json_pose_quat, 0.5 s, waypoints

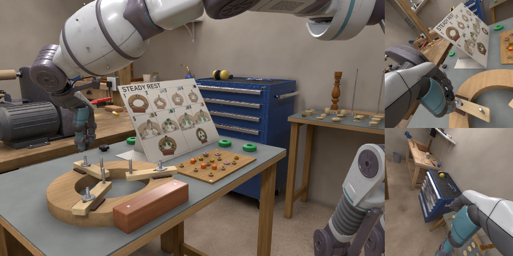R 598 53 574, 0 0 -100, 100 0 0, 119, tips 21 -14 152, 30 130 154, 6 130 155. L -31 936 121, 1 1 -100, -100 -1 -1, 30, tips 22 -32 153, 33 -82 154, 8 -84 154. Base. Camera -887 663 373, 97 -5 -24, -5 -100 0
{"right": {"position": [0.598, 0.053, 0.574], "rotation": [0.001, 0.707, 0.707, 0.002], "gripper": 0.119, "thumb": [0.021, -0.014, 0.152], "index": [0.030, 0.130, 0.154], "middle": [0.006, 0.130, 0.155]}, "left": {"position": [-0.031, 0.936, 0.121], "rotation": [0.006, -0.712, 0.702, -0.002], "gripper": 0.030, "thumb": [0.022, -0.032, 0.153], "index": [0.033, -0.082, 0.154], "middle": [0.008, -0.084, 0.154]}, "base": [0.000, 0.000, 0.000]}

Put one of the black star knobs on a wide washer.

{"right": {"position": [0.599, 0.053, 0.573], "rotation": [0.001, 0.707, 0.707, 0.001]}, "left": {"position": [-0.034, 0.935, 0.110], "rotation": [0.003, -0.713, 0.702, -0.002], "gripper": 0.016, "thumb": [0.024, -0.055, 0.147], "index": [0.032, -0.071, 0.151], "middle": [0.008, -0.074, 0.151]}}
